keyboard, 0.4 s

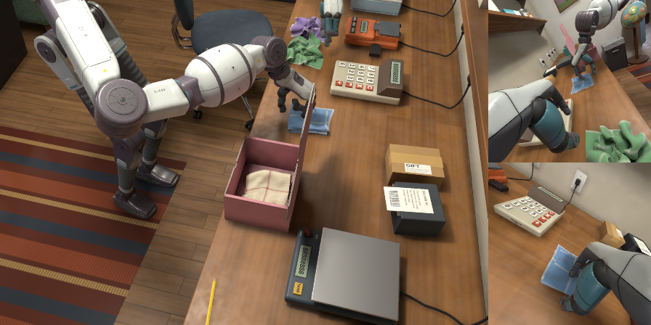R 161 955 1064, -10 99 10, 96 13 -25, 29, tips 21 24 153, 22 92 155, 9 54 93. L 286 877 1357, -6 99 -15, -8 15 99, 27, tips 21 -25 153, 22 -91 155, 9 -54 93. Base. Camera 1743, 0 75 66, 100 0 0

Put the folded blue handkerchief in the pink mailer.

R> f6 L> d1 f4 w5 e1
